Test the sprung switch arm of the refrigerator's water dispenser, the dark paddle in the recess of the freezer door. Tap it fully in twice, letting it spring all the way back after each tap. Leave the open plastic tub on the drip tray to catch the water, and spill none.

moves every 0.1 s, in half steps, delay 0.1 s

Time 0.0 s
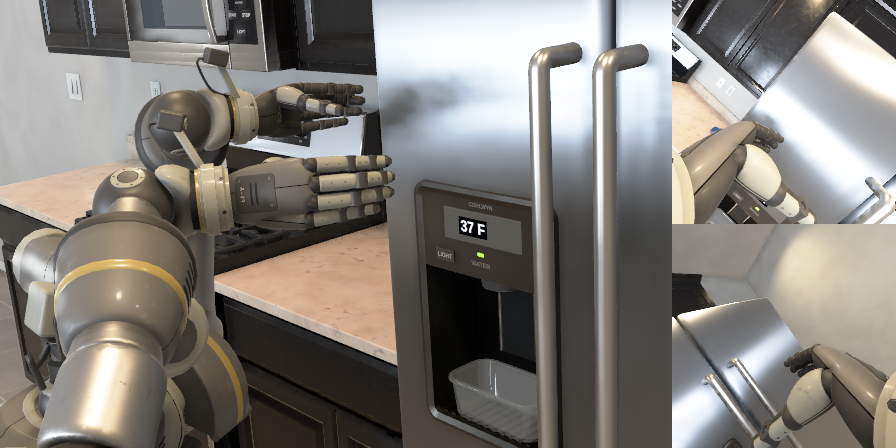C516 R499553475573513567568483429080t513490603i518589604m503590605r489590602l476588586e449590393 L501546540596509474474504404080t513510603i518411604m503411605r489410602l476412586e441580597

hold
Lt506497501i500497499m500499500
Lt531478501i501492497m500492499r500497499
Lt549452489i503479488m500481496r499490496l498496498
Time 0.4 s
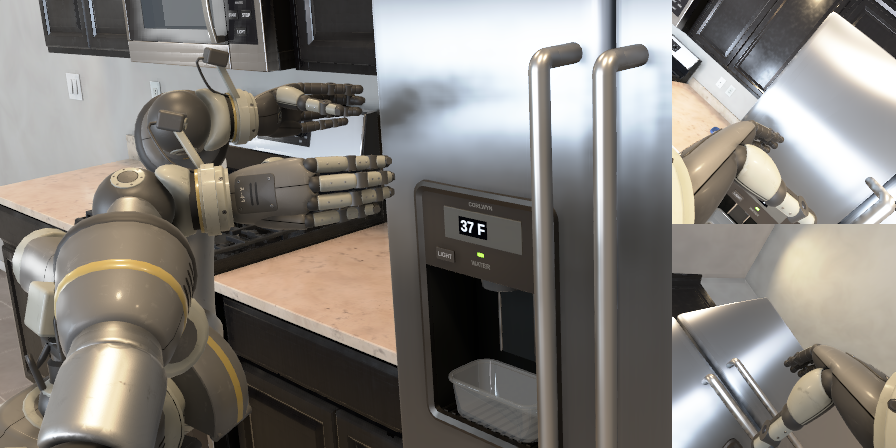C516 R499553475573513567568483429080t513490603i518589604m503590605r489590602l476588586e449590393 L501546540596509474474504404080t514510604i518410604m503410605r489410602l476412586e441580597

Lt543430472i504474481m500470487r497477487l495492494
Lt510425460i504477481m500471483r496474483l492487488
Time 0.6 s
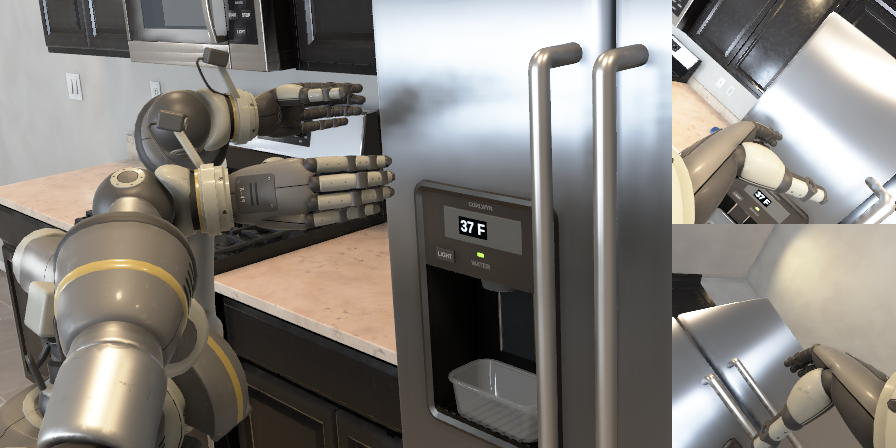C516 R499553475573513567568483429080t513490603i518589604m503590605r489590602l476588586e449590393 L501546540596509474474504404077t542492604i519403601m503402604r489406601l476412585e441580597

Lt488446469m500484489r497483488l492488488
Li501496496m500492493r499492493l495494494
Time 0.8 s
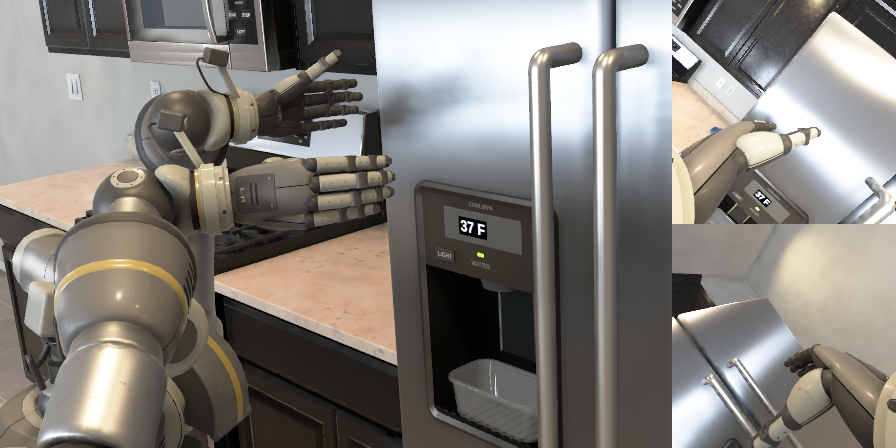C516 R499553475573513567568483429080t513490603i518589604m503590605r489590602l476588586e449590393 L501546540596509474474504404047t567443581i521386589m503381594r487389591l472406582e441580597

Li501498498m500498498r499497497l497497497
Lt494501504i501505505m500523514r500508507l499501501
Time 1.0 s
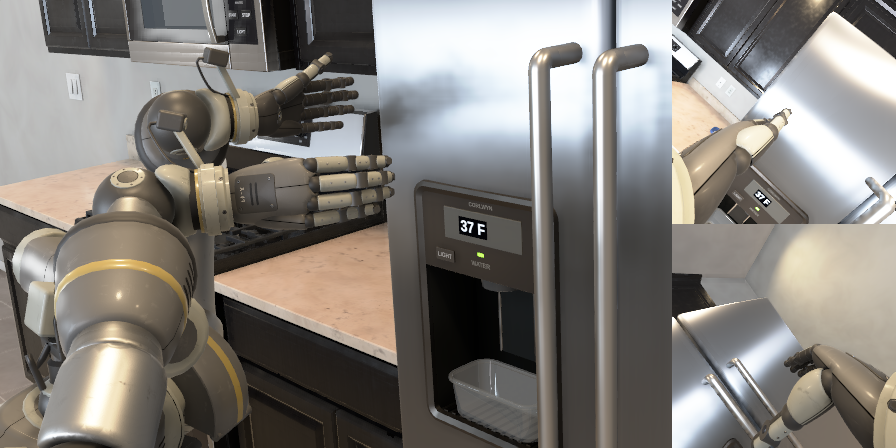C516 R499553475573513567568483429080t513490603i518589604m503590605r489590602l476588586e449590393 L501546540596509474474504404026t554418565i522383585m503375589r486382586l468401576e441580597

Lt492509511i502515512m501571512r502545517l502521511
Lt486515514i501522515m501589478r506581497l510557505
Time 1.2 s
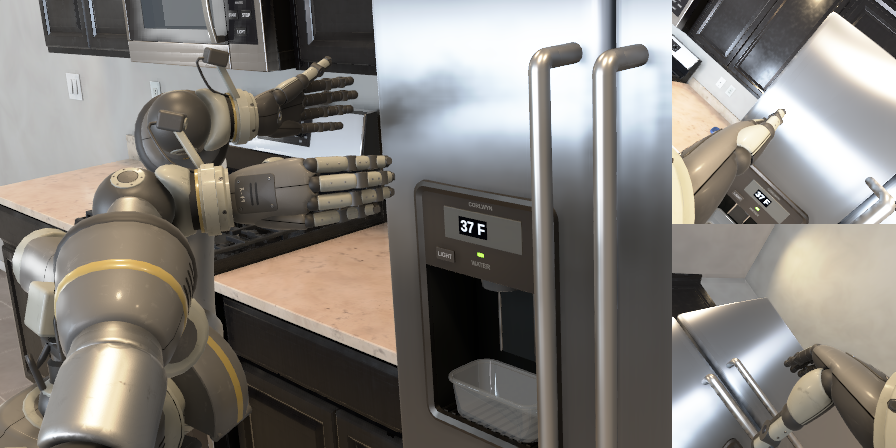C516 R499553475573513567568483429080t513490603i518589604m503590605r489590602l476588586e449590393 L501546540596509474474504404022t550416565i523383586m503378592r485382586l467400576e441580597

Lt481516510i501518511m501566453r506575461l514565477
Lt485508504i500511505r508542449l509544460
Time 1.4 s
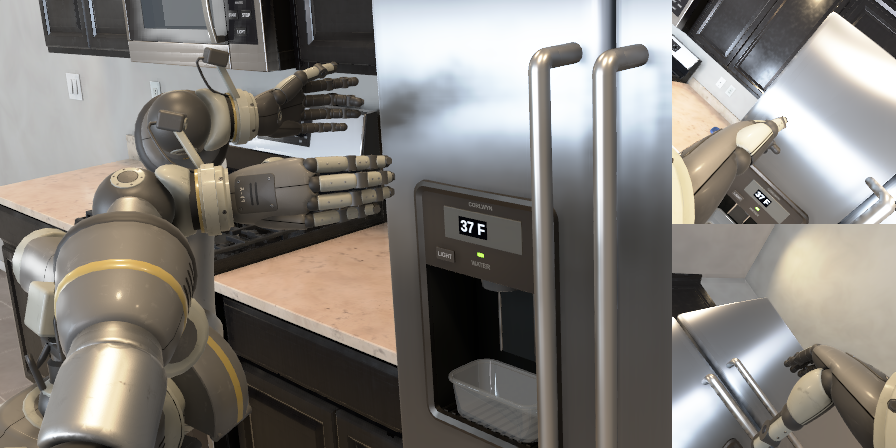C516 R499553475573513567568483429080t513490603i518589604m503590605r489590602l476588586e449590393 L501546540596509474474504404000t539426577i524400599m504457589r485446596l474441588e441580597

Lt492503499i500505502r503510468
Lt498502500m500500494r499499490l503501487
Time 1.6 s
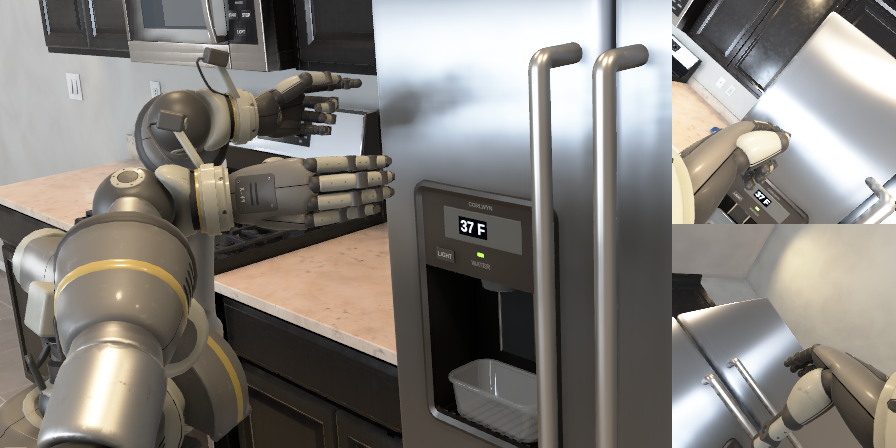C516 R499553475573513567568483429080t513490603i518589604m503590605r489590602l476588586e449590393 L501546540596509474474504404000t530431579i524405601m504467562r493469562l479469562e441580597

Lt500503501m500499496r499499496l501499495
L507512496496498501500t500503502m500499496l500499496
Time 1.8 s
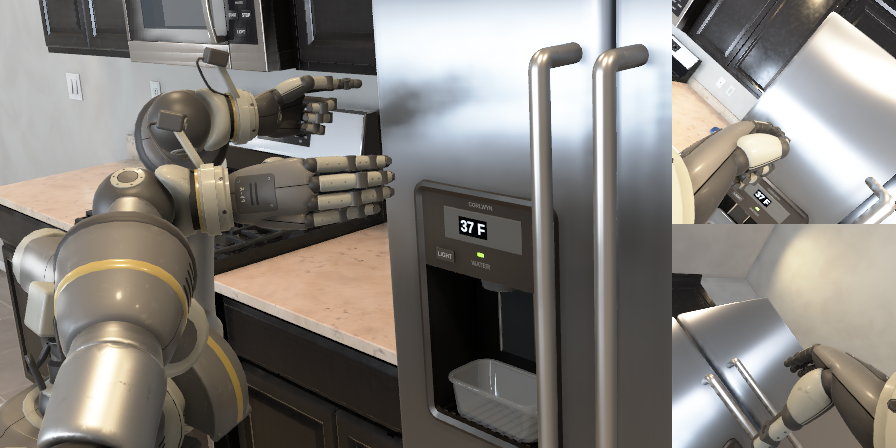C516 R499553475573513567569483429080t513490603i518589604m503590605r489590602l476588586e449590393 L501546540596509474474504404000t528432578i524407602m504467557r492469552l482469549e441580597

L520530490490494500500t500502501l500499497
L536552484484490499500r500500499
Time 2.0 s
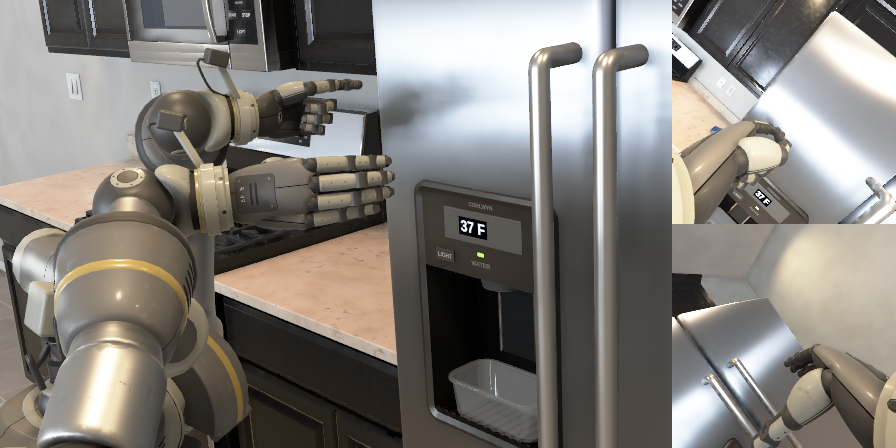C516 R499553475573513567568483429080t513490603i518589604m503590605r489590602l476588586e449590393 L501547539596508475474502403000t528433579i524407602m504467555r492468550l482468547e441580596

L548570478477486499500t499500500
L552580477475484499500
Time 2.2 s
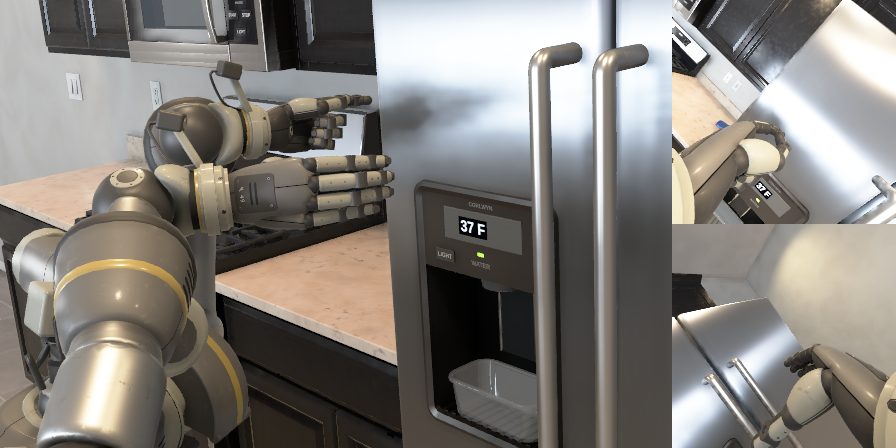C516 R499553475573513567568483429080t513490603i518589604m503590605r489590602l476588586e449590393 L505553538597507478478497403000t528434579i524407602m504466553r492468550l481468546e443578595

L552584477473484499500
L551584479471484498500
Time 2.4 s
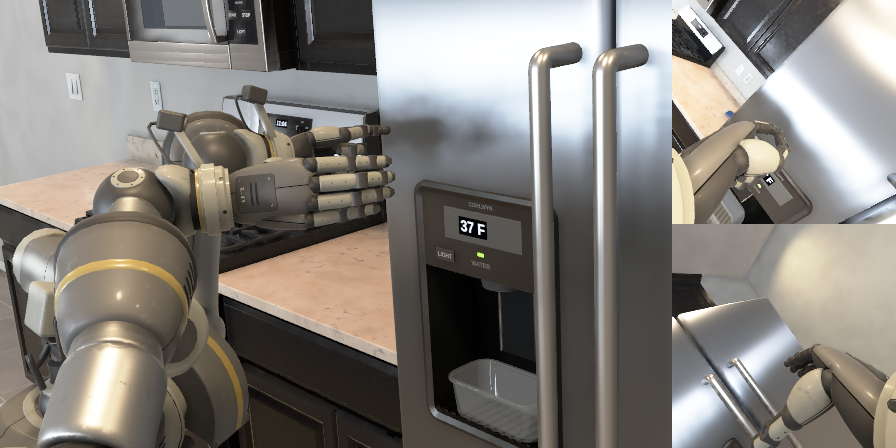C516 R499553475573513567568483429080t513490603i518589604m503590605r489590602l476588586e449590393 L513564535599504485485485402000t527434579i524407602m504466553r492468550l482468546e449573590

L549586481471482496500
L547586482472482496500
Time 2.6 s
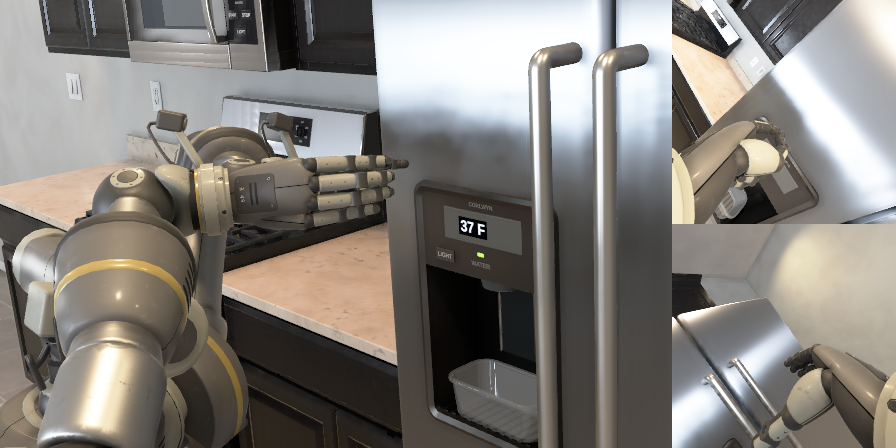C516 R499553475573513567568483429080t513490603i518589604m503590605r489590602l476588586e449590393 L517571533599502489490477403000t527434579i524407602m504466553r492468550l482468546e451571588

L543586483472482496500
L540586487470482494500e569488457
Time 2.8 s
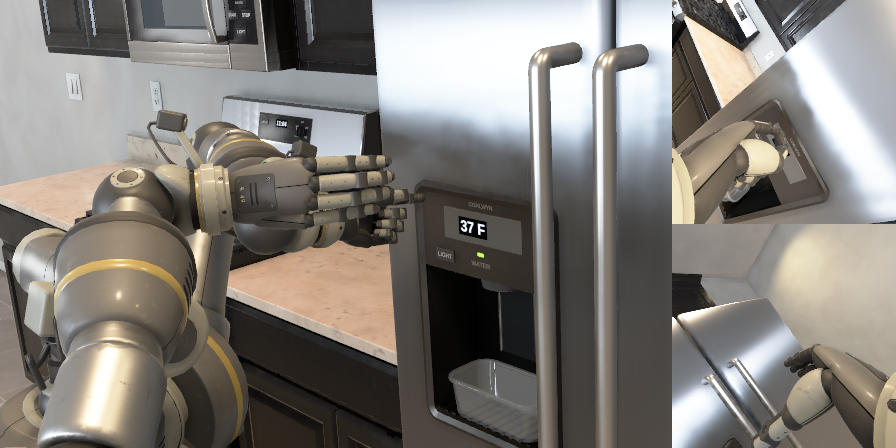C516 R499553475573513567568483429080t513490603i518589604m503590605r489590602l476588586e449590393 L523583531600499498498465406000t527434579i524407602m504466553r492468550l482468546e460566580

L539586492472482492500e573496458
L540584496474480491500
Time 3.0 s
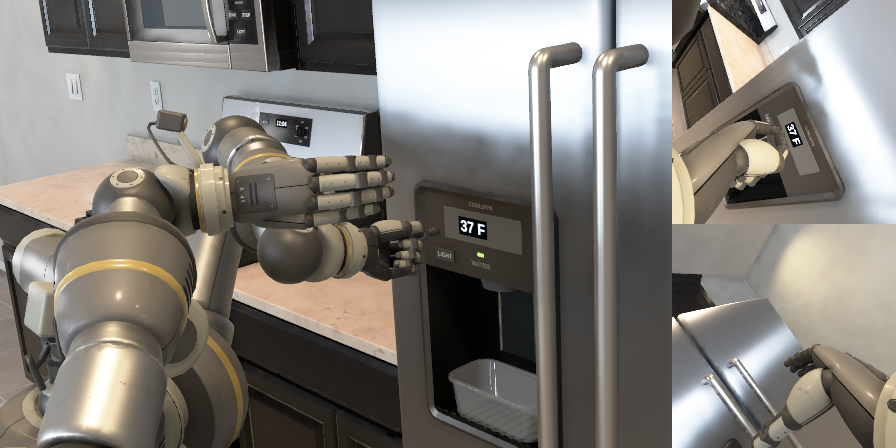C516 R499553475573513567568483429080t513490603i518589604m503590605r489590602l476588586e449590393 L528592529600497505503454411000t527434579i524407602m504466553r492468550l482468546e468566575

L538584498473480489500
L537582502475478487500
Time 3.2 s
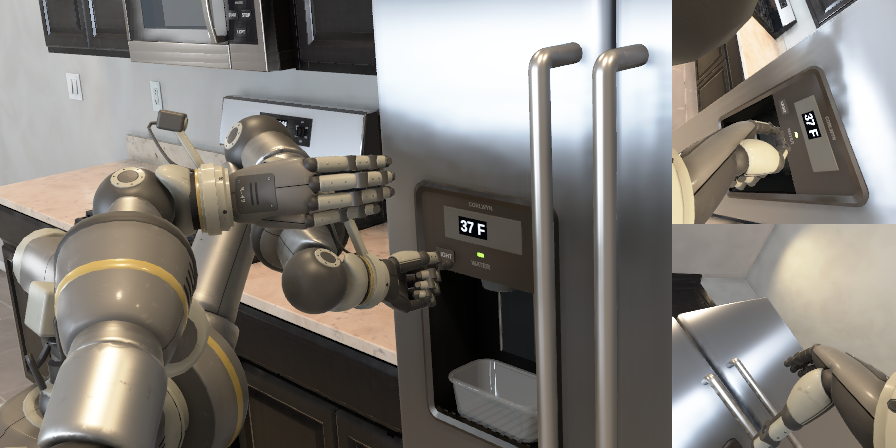C516 R499553475573513567568483429080t513490603i518589604m503590605r489590602l476588586e449590393 L531600529599495511507448415000t527434579i524407602m504466553r492468550l482468546e472566573

L539580508479478486500
L542574514483478485500
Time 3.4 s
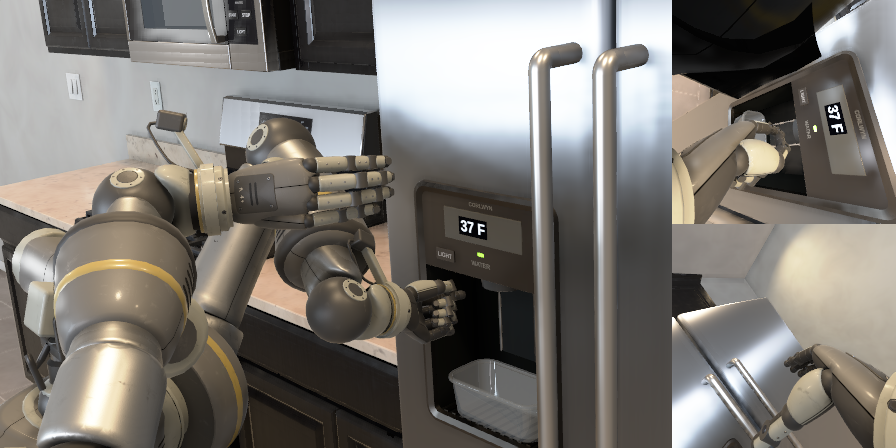C516 R499553475573513567568483429080t513490603i518589604m503590605r489590602l476588586e449590393 L535609530598492520511439421000t527434579i524407602m504466553r492468550l482468546e480567568

L541566518485480485500
L535550519489486488500
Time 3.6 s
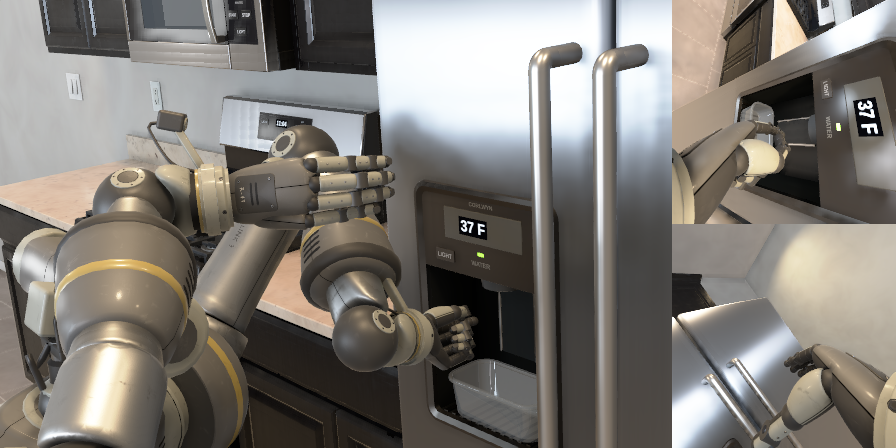C516 R499553475573513567568483429080t513490603i518589604m503590605r489590602l476588586e449590393 L541619532594487531514432428000t527434579i524407602m504466553r492468550l482468546e490571563

L526532519494490493500
L517516513497494496500
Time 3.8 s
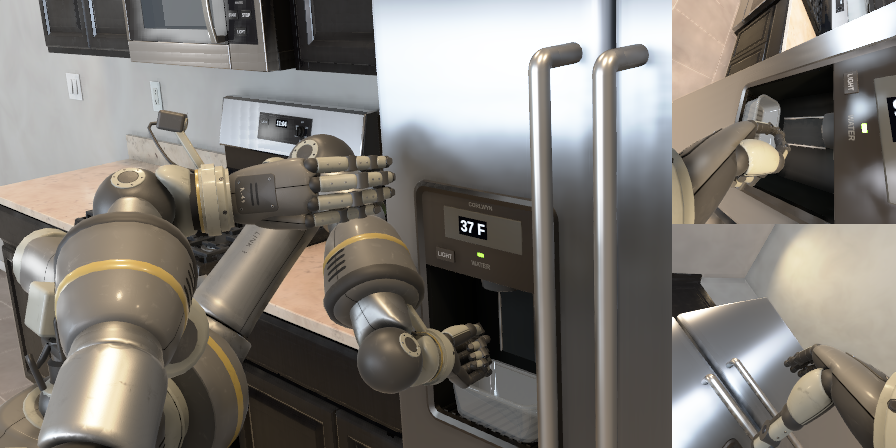C516 R499553475573513567568483429080t513490603i518589604m503590605r489590602l476588586e449590393 L545624534592484536515429431000t527434579i524407602m504466553r492468550l482468546e493573562

hold
L500502500
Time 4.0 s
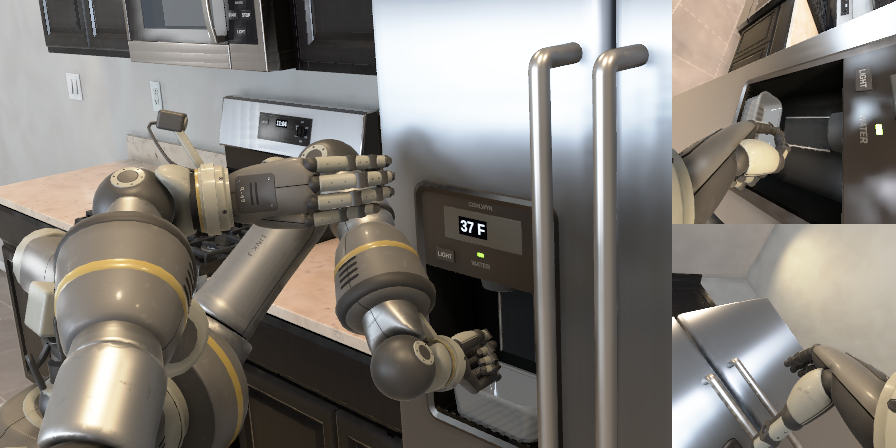C516 R499553475573513567568483429080t513490603i518589604m503590605r489590602l476588586e449590393 L546625535591484538516429432000t527434579i524407602m504466553r492468550l482468546e494574562

hold
hold
L512506510500498498500
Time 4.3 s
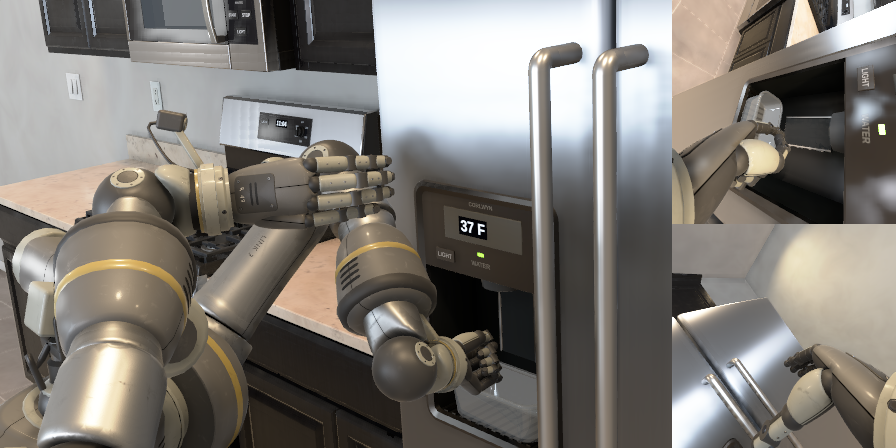C516 R499553475573513567569483429080t513490603i518589604m503590605r489590602l476588586e449590393 L546625535591484538516429432000t527434579i524407602m504466553r492468550l482468546e494574562

L530514524499496496500
L544520536499496496500
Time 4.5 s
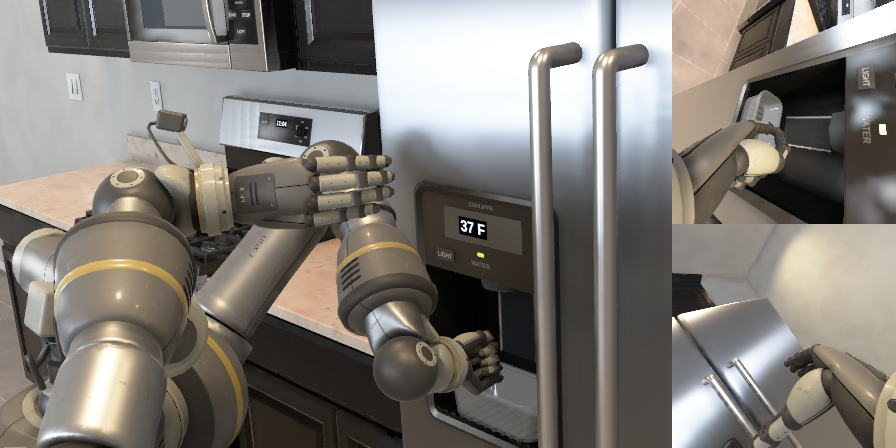C516 R499553475573513567568483429080t513490603i518589604m503590605r489590602l476588586e449590393 L547625536591483538516428432000t527434579i524407602m504466553r492468550l482468546e494574562

L549524539499496496500
L544518536499496496500
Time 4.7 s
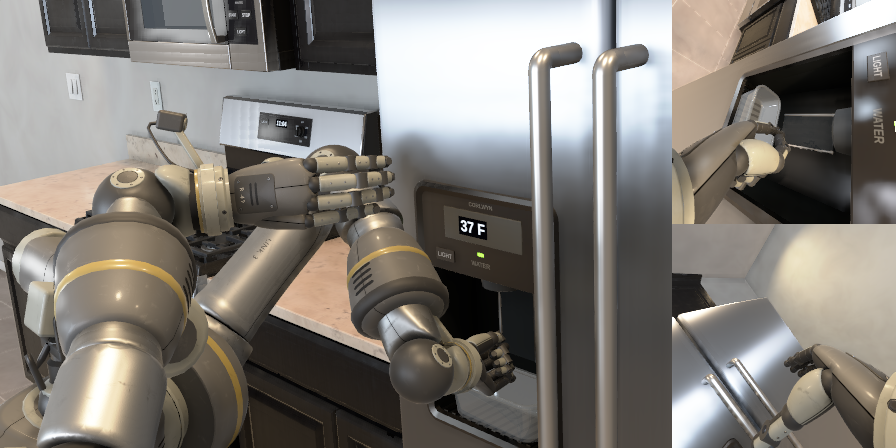C516 R499553475573513567568483429080t513490603i518589604m503590605r489590602l476588586e449590393 L552628540590482540516428432000t527434579i524407602m504466553r492468550l482468546e495577564

L537508531
L530502524
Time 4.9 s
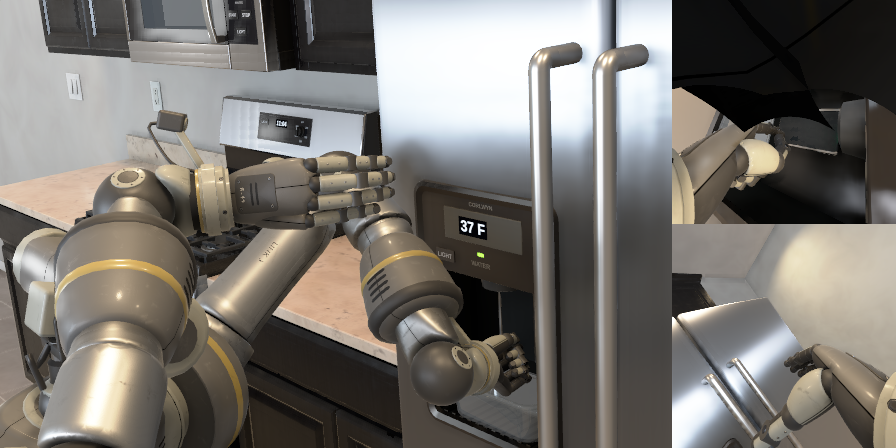C516 R499553475573513567568483429080t513490603i518589604m503590605r489590602l476588586e449590393 L558630545589481542516427433000t527434579i524407602m504466553r492468550l482468546e497579566

L525498521
L525500521
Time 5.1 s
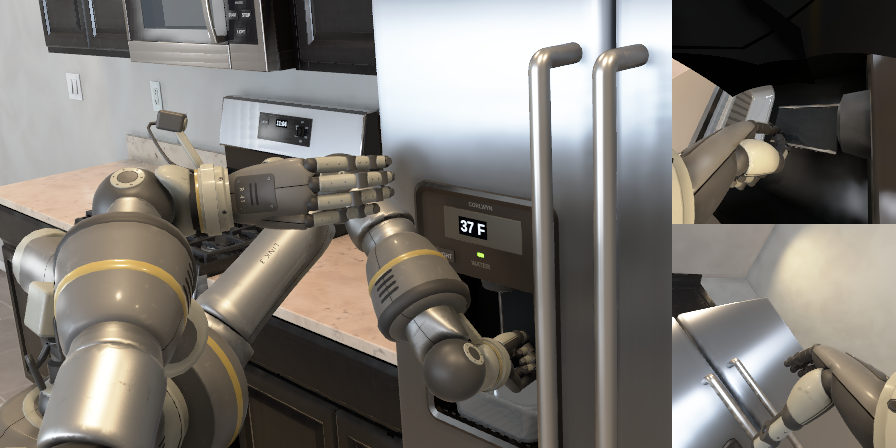C516 R498553475573513567568483429080t513490603i518589604m503590605r489590602l476588586e449590393 L560630547589481542516427433000t527434579i523407602m504466553r492468550l482468546e497580567

L527502523
L523502520i501501500
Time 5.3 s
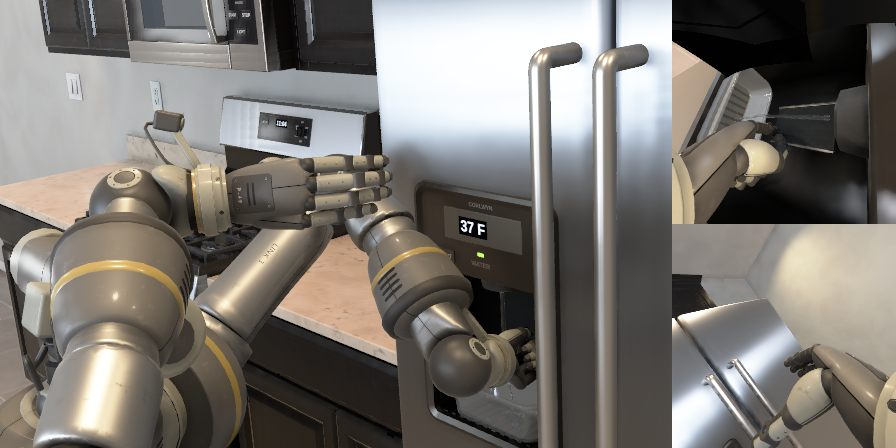C516 R498553475573513567568483429080t513490603i518589604m503590605r489590602l476588586e449590393 L562630548588481543517427434000t527434579i523407602m504466553r492468550l482468546e497580567

hold
Li502501501
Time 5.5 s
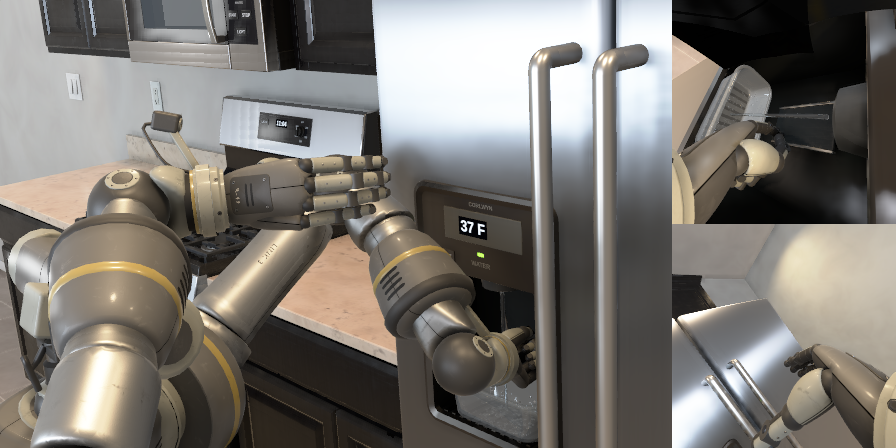C516 R498553474573512567568483429080t513490603i518589604m503590605r489590602l476588586e449590393 L562630548588482544518427434000t527434579i523407601m504466553r492468550l482468546e497581567

Li502502501
Li502502501
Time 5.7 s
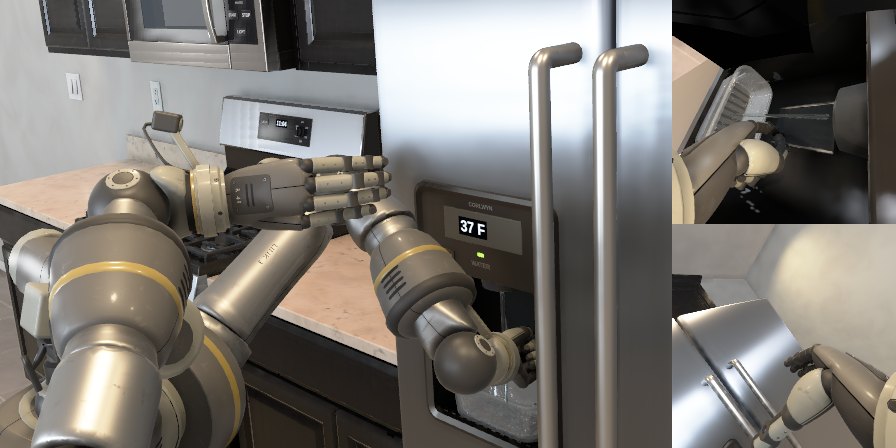C516 R498553474573512567568483429080t513490603i518589604m503590605r489590602l476588586e449590393 L562630548588483545519427435000t527434579i523408601m504466553r492468550l482468546e497581567

Li503501501
hold
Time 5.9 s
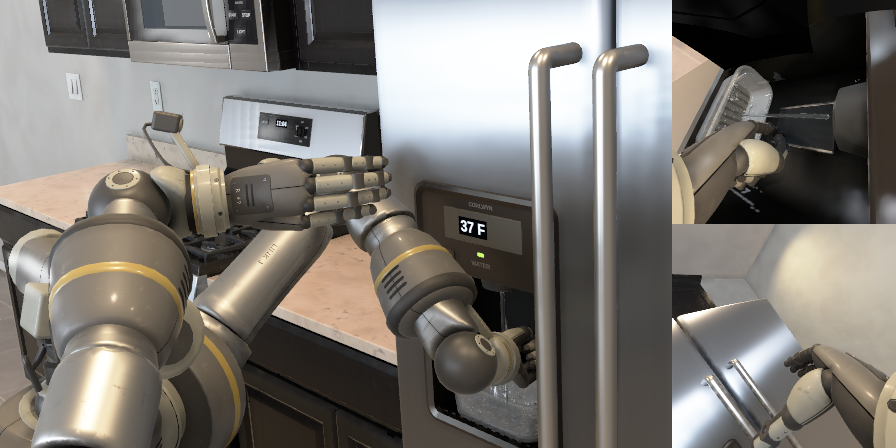C516 R498553474573512567568483429080t513490603i518589604m503590605r489590602l476588586e449590393 L562630548588483545519427435000t527434579i523408602m504466553r492468550l482468546e497581567

hold
hold
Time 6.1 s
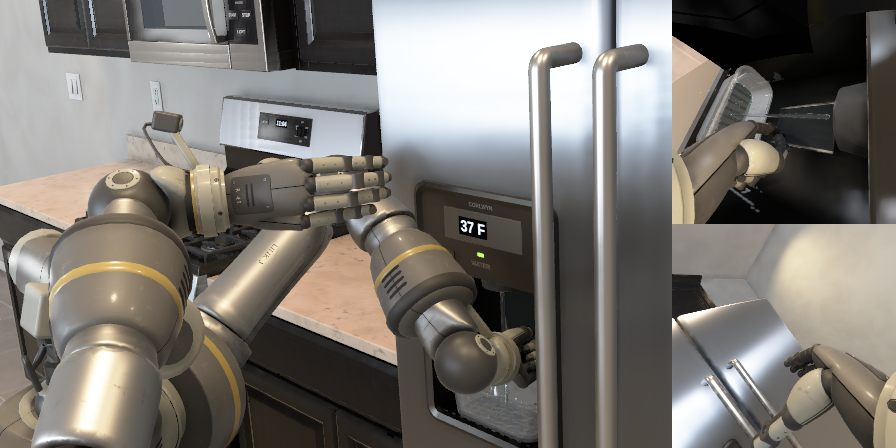C516 R498553474573512567568483429080t513490603i518589604m503590605r489590602l476588586e449590393 L562630548588483545519426435000t527434579i523408602m504466553r492468550l482468546e497581567

Li503500500
hold
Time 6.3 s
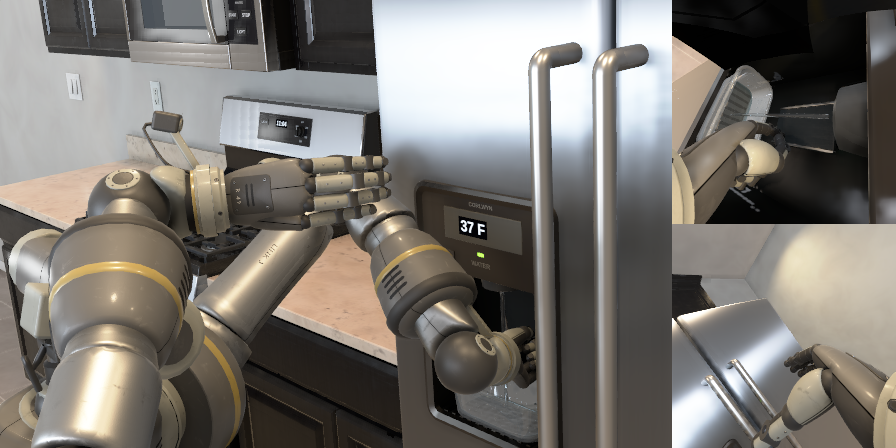C516 R498553474573512567568483429080t513490603i518589604m503590605r489590602l476588586e449590393 L562630548588483545519426435000t527434579i523408602m504466553r492468550l482468546e497581567

L513502512
L498502500
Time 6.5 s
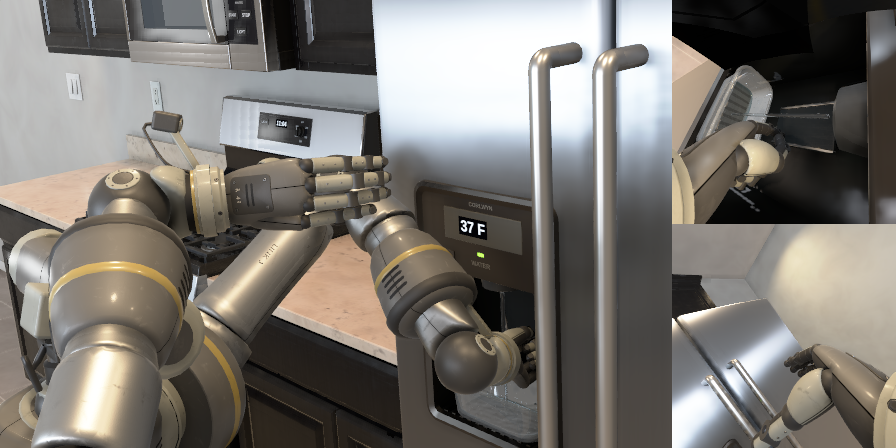C516 R498553474573512567568483429080t513490603i518589604m503590605r489590602l476588586e449590393 L562630548588483545519426435000t527434579i524408602m504466553r492468550l482468546e497581567

L481502488i503499499
L471498479i503499499
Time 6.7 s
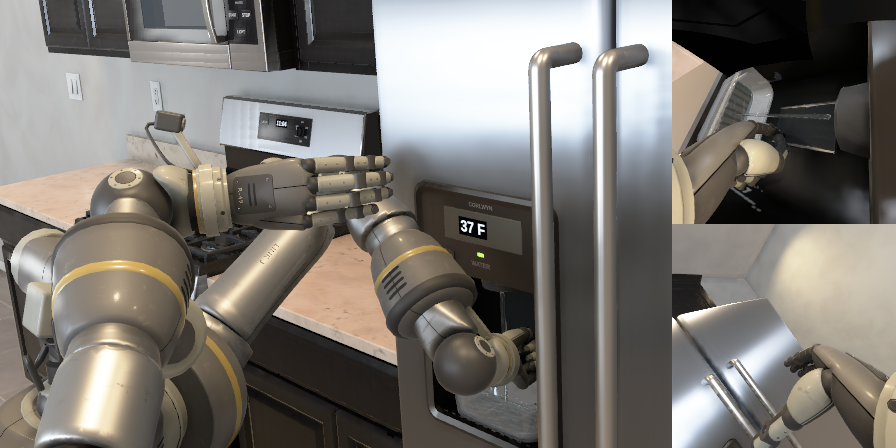C516 R499553475573513567569483429080t513490603i518589604m503590605r489590602l476588586e449590393 L561630547588483544518427435000t527434579i524408603m504466553r492468550l482468546e497580566

L476498483
L485500489i499500500
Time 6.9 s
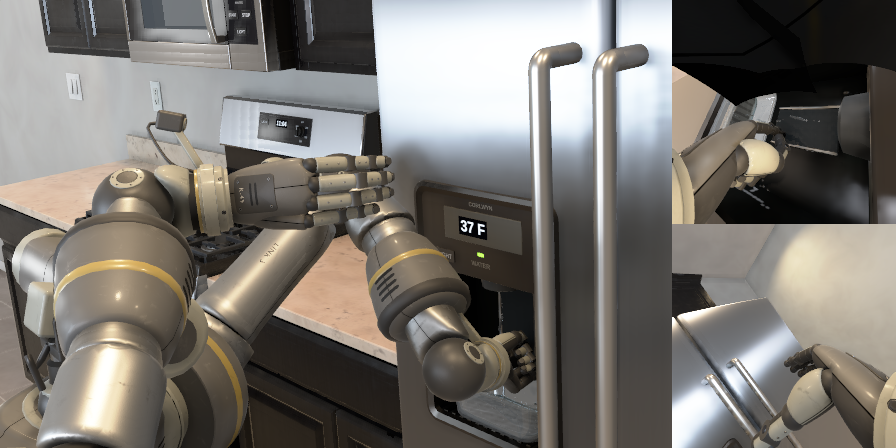C516 R499553475573513567569483429080t513490603i518589604m503590605r489590602l476588586e449590393 L558630545588481543517427434000t527434579i527407602m504466553r492468550l482468546e497579566

L499500496i497500500
L514500509
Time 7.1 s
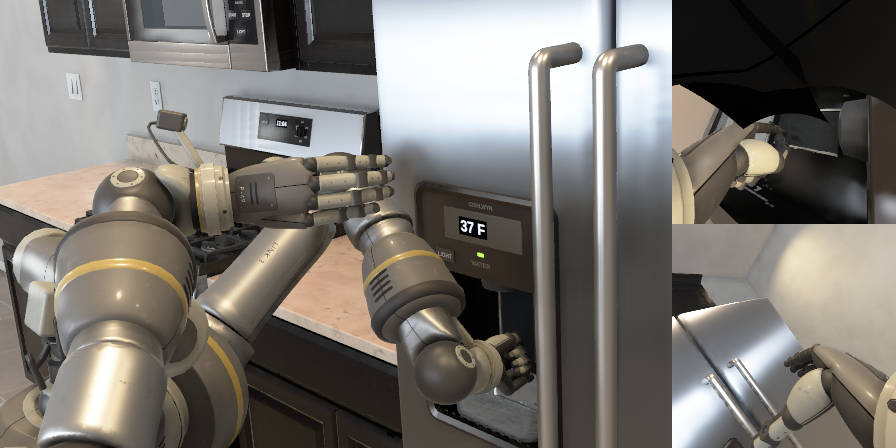C516 R499553475573513567569483429080t513490603i518589604m503590605r489590602l476588586e449590393 L556630544589481542516427433000t527434579i527407602m504466553r492468550l482468546e497579565

L523502520
L525500521
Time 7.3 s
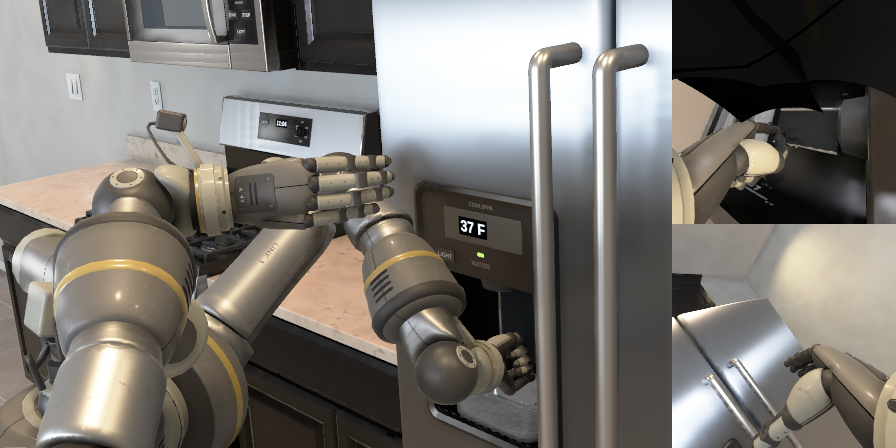C516 R499553475573513567568483429080t513490603i518589604m503590605r489590602l476588586e449590393 L559630545589481542516427433000t527434579i524407602m504466553r492468550l482468546e497580566

L527500521
L530500524
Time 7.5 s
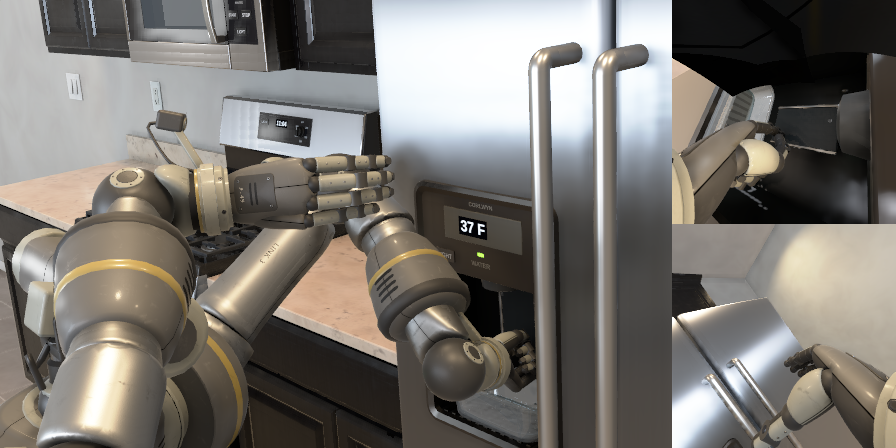C516 R498553475573513567568483429080t513490603i518589604m503590605r489590602l476588586e449590393 L560630547589481542516427433000t527434579i524407602m504466553r492468550l482468546e497580567

L527502523
L522502518i501501501
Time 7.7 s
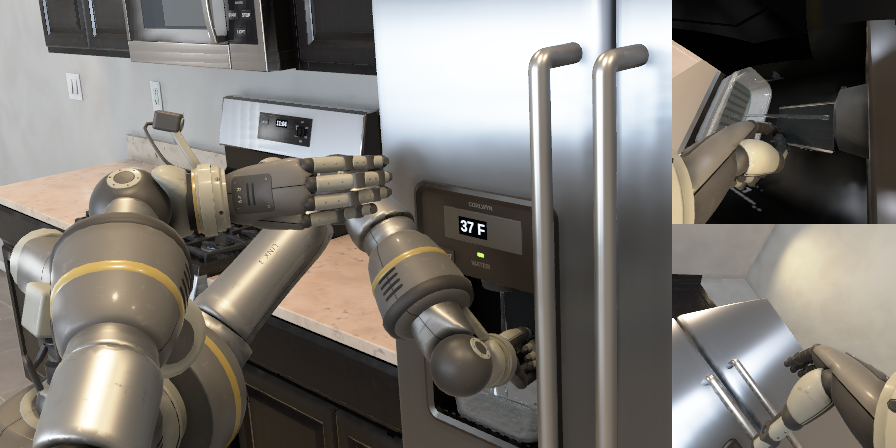C516 R498553475573513567568483429080t513490603i518589604m503590605r489590602l476588586e449590393 L562630548588482543517427434000t527434579i524407601m504466553r492468550l482468546e497580568

hold
hold
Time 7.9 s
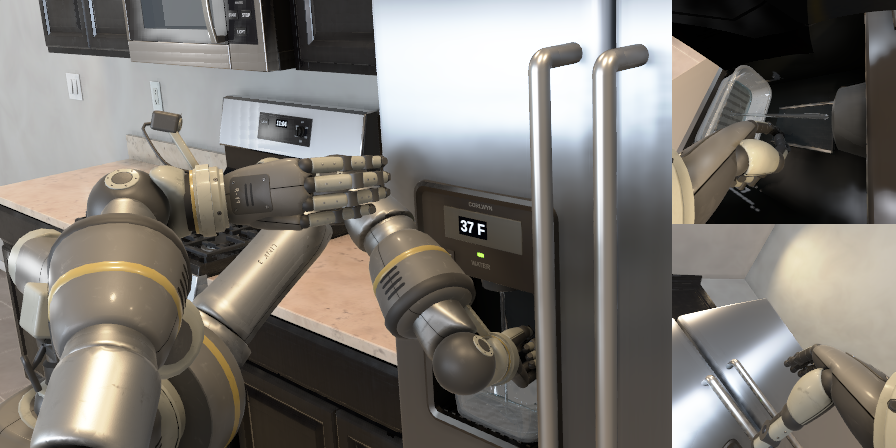C516 R498553474573512567568483429080t513490603i518589604m503590605r489590602l476588586e449590393 L562630548588482544518427434000t527434579i523407601m504466553r492468550l482468546e497581568

hold
L520502518
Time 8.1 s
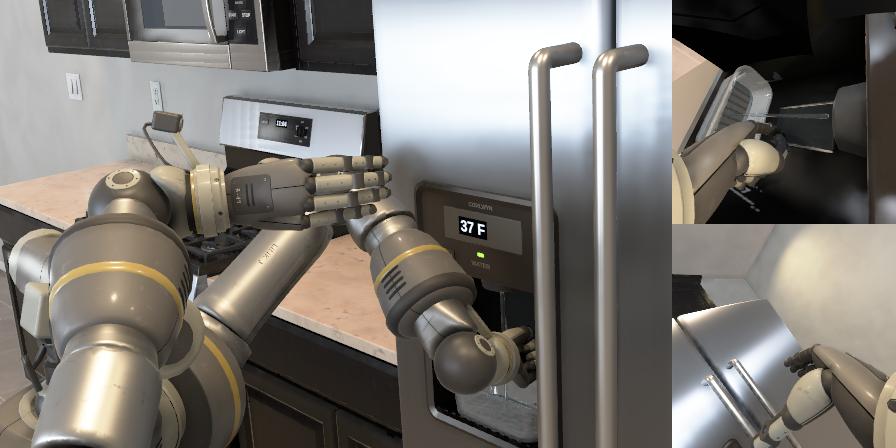C516 R498553474573512567568483429080t513490603i518589604m503590605r489590602l476588586e449590393 L562630548588483545519427435000t527434579i524407602m504466553r492468550l482468546e497581567

hold
hold
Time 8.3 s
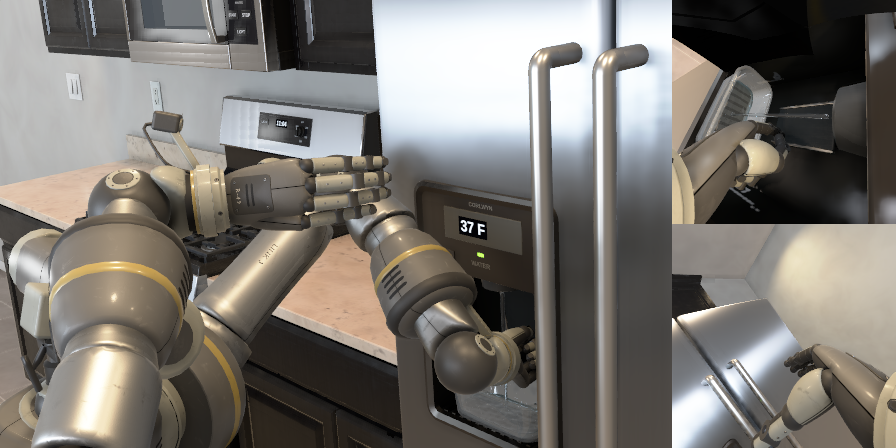C516 R498553474573512567568483429080t513490603i518589604m503590605r489590602l476588586e449590393 L562630548588483545519427435000t527434579i524407602m504466553r492468550l482468546e497581567

hold
hold
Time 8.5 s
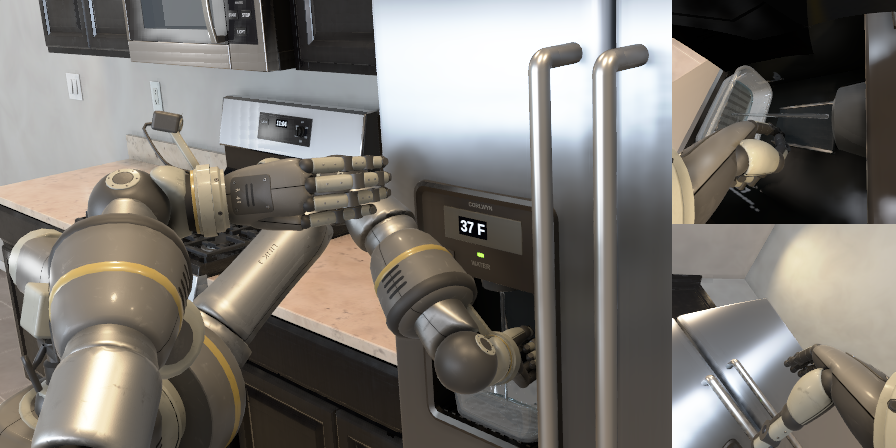C516 R498553474573512567568483429080t513490603i518589604m503590605r489590602l476588586e449590393 L562630548588483545519427435000t527434579i524407602m504466553r492468550l482468546e497581567

Li502502500
L518504517
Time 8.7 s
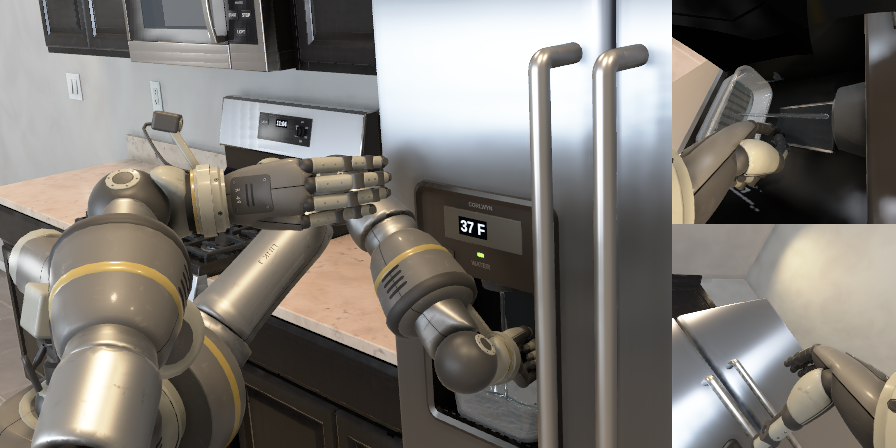C516 R498553474573512567568483429080t513490603i518589604m503590605r489590602l476588586e449590393 L562630548588483545519427435000t527434579i524407602m504466553r492468550l482468546e497581567

L508504509
L493502495i501502501
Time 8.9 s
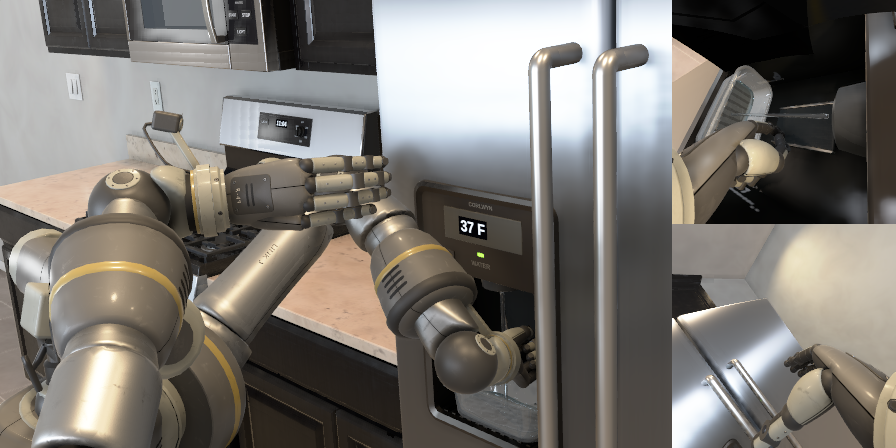C516 R498553474573513567568483429080t513490603i518589604m503590605r489590602l476588586e449590393 L562630548588483545519427435000t527434579i524408601m504466553r492468550l482468546e497581567

L473498479i501503501
L458494468i501502501
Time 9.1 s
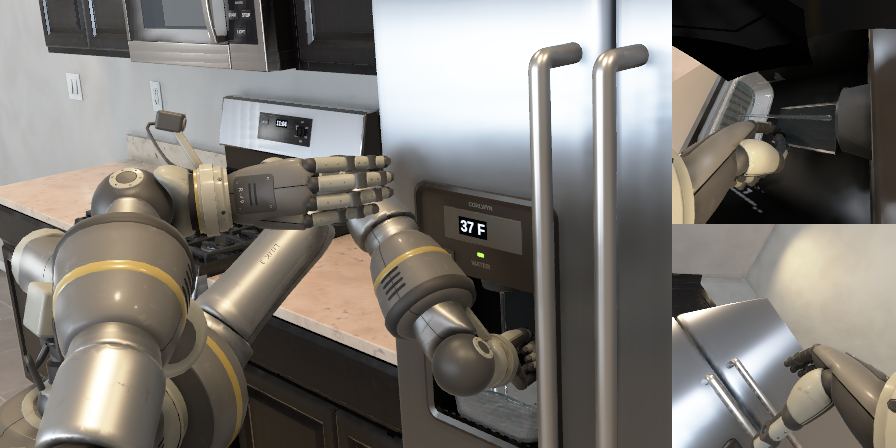C516 R499553475573513567569483429080t513490603i518589604m503590605r489590602l476588586e449590393 L561630547588483544518427434000t527434579i525408602m504466553r492468550l482468546e497580567

L456488464502508500500i501500500
L455482462503508504500i499498500
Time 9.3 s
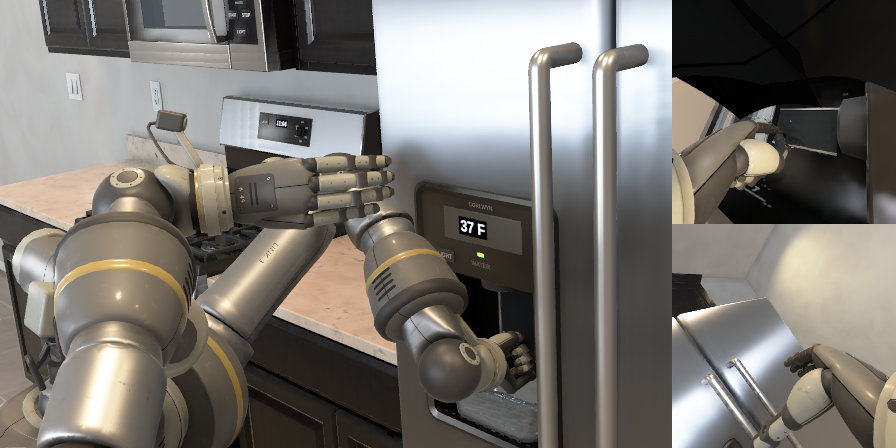C516 R499553475573513567568483429080t513490603i518589604m503590605r489590602l476588586e449590393 L556630544588481543517427434000t527434579i525410602m504466553r492468550l482468546e497579565

L455478462503506504500
L453480461501504504500i499499500
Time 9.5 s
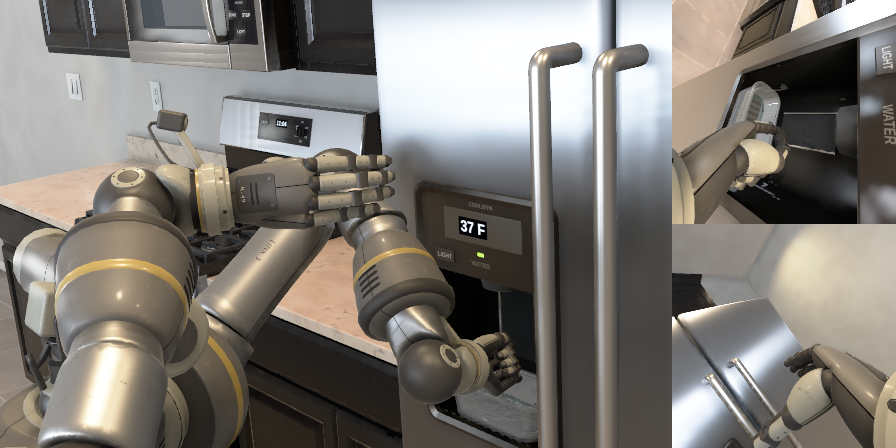C516 R499553475573513567568483429080t513490603i518589604m503590605r489590602l476588586e449590393 L551628540590482540516428433000t527434579i525409602m504466553r492468550l482468546e495577564

L445488454
L438496450
